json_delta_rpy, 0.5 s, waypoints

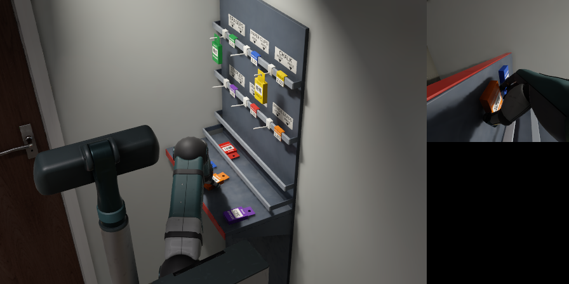R 641 -415 15, 6 -62 -78, 100 10 0, 36, tips 15 12 124, 15 82 126, 6 44 74. Base. Camera -744 344 1287, 72 -40 -57, -50 -86 -3

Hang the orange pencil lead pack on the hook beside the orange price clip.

{"arm": {"position": {"x": 0.0, "y": 0.1, "z": 0.3}, "rotation": {"roll": 0.1, "pitch": 0.0, "yaw": 0.1}, "grip": 0.17, "thumb": {"thumb_x": 0.5, "thumb_y": 16.8, "thumb_z": -2.0}, "index": {"index_x": 1.3, "index_y": -17.9, "index_z": -2.0}, "middle": {"middle_x": 0.0, "middle_y": 0.1, "middle_z": -6.7}}, "base": {"forward": -0.1, "left": 0.0, "turn_left": 0.0}}
